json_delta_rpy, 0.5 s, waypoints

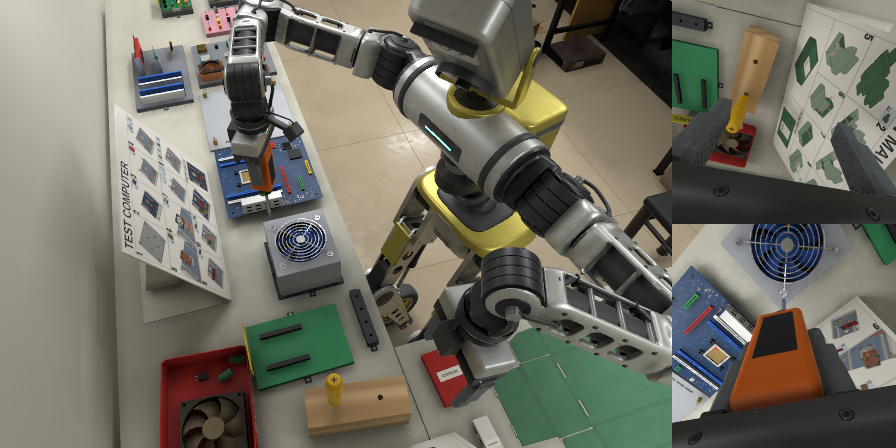R 393 -177 280, 0 0 -100, 67 74 0, 42. L 348 334 332, 16 -5 -99, 26 97 0, 88. Base. Camera 609 482 996, -31 -52 -80, -86 51 -1

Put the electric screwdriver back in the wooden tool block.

{"right": {"position": {"x": 0.7, "y": 1.4, "z": 0.5}, "rotation": {"roll": 0.1, "pitch": 0.0, "yaw": 0.5}, "grip": 0.29}, "left": {"position": {"x": -0.6, "y": 0.9, "z": 0.1}}, "base": {"forward": 0.0, "left": 0.0, "turn_left": 5.3}}
